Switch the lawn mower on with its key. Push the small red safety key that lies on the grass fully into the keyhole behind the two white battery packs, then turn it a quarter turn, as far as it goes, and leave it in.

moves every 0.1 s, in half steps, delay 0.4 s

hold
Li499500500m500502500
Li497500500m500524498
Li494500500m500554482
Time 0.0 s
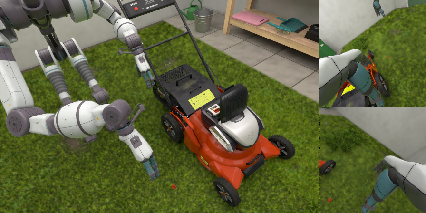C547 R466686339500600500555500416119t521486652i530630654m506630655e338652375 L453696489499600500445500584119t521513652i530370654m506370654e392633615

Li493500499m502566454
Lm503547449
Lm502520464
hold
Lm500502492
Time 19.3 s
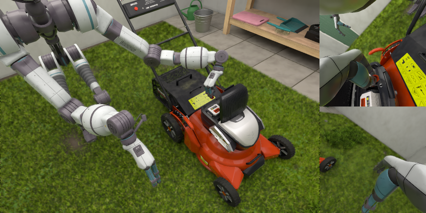C547 R465702339500600500555500416119t521486652i530630654m506630655e360686418 L565730480519597482570499571000t521452653i525431654m509444579e469674526

R500500500
hold
hold
L502506496490500500500
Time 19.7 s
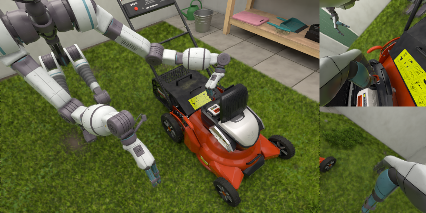C547 R466702339500600500555500416119t521486652i530630654m506630655e360686418 L567734480518597482571500570000t521452653i525431654m509444579e472671524

L507512493480500499500
L508518490476502497500
L508520490478502496500
L505518494483500497500
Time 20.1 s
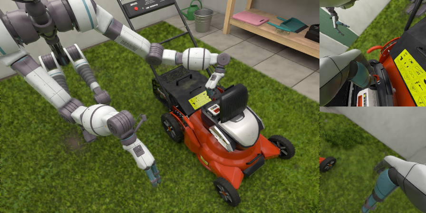C547 R466702339500600500555500416119t521486652i530630654m506630655e360686418 L567734480519597482571500570000t521452653i525431654m509444579e472672524

L502514496492500498500
L501510497
L500510500
L501508502
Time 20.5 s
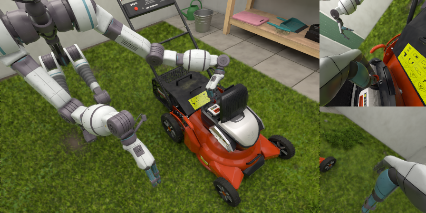C547 R466702339500600500555500416119t521486652i530630654m506630655e360686418 L569737477520592466572510569000t521452653i525431654m509444579e473671522

L500506500
hold
L500502500
hold
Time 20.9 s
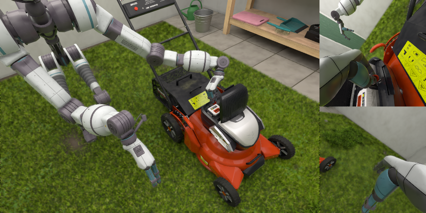C547 R466702339500600500555500416119t521486652i530630654m506630655e360686418 L569740477520591464572512568000t521452653i525431654m509444579e474670522

hold
L500504500
L500506500
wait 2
L502504499
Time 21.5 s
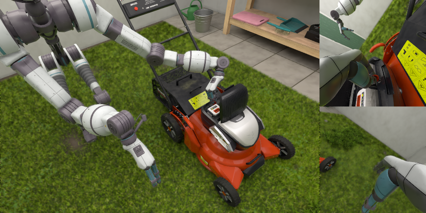C547 R466702339500600500555500416119t521486652i530630654m506630655e360686418 L569740477520591464572511568000t521452653i525431654m509444579e474670521

L503504501
L503504501
L504504502
hold
L504504502
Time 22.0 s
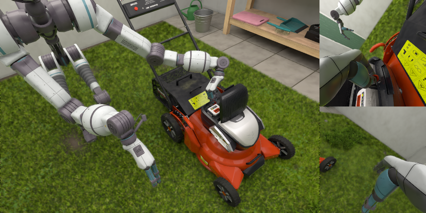C547 R465702339500600500555500416119t521486652i530630654m506630655e360686418 L569740476520591464572511568000t521452653i525431654m509444579e474670521

L504504502
hold
hold
L499502498
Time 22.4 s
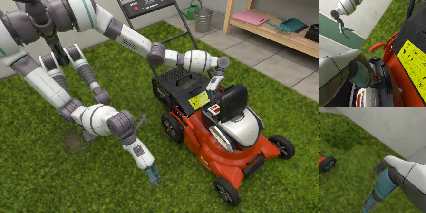C547 R465702339500600500555500416119t521486652i530630654m506630655e360686418 L570740477520591464572512568000t521451653i525431655m509444579e475669521

L499504498
L499504498
hold
hold
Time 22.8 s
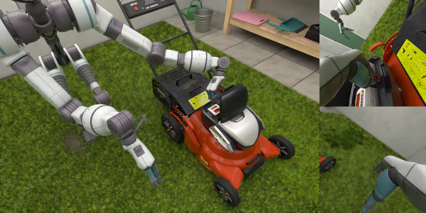C547 R466702339500600500555500416119t521486652i530630654m506630655e360686418 L571741477520591464572512568000t521451653i525431655m509444579e476668521

Lt502486495i502513495m500500499
L502500499t503483494i503516494
hold
L502502499
hold
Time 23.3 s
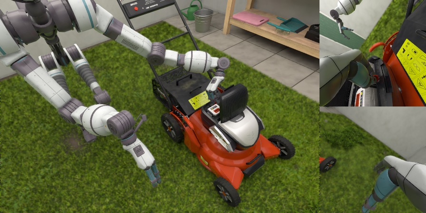C547 R466702339500600500555500416119t521486652i530630654m506630655e360686418 L570741477520591464572511568000t521451653i525431655m509444579e476669521

R500500500 L498504497
L496504498
L496504498
hold
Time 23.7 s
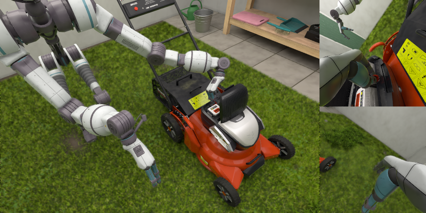C547 R466702339500600500555500416119t521486652i530630654m506630655e360686418 L571741477520591464572511568000t521451653i525432654m509444579e476668520

L500504500
L503504501498500501500
L502504503
L499504503
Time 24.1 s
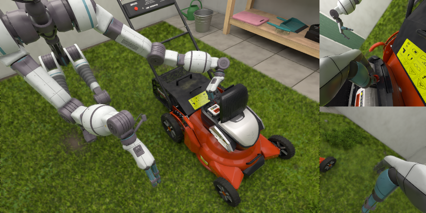C547 R465702339500600500555500416119t521486652i530630654m506630655e360686418 L570741476520591464572511569000t520452653i525432654m509444579e475669521

L498504501
L497504499
L496504501
L497504502
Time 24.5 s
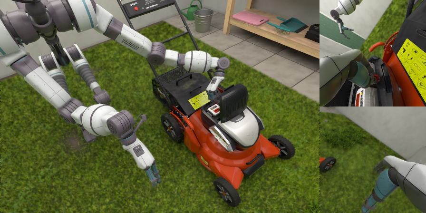C547 R465702339500600500555500416119t521486652i530630654m506630655e360686418 L571741477520591463572512568000t521451653i525432654m509444579e476668521

hold
L501506497505500504500
L502506496509500506500
hold
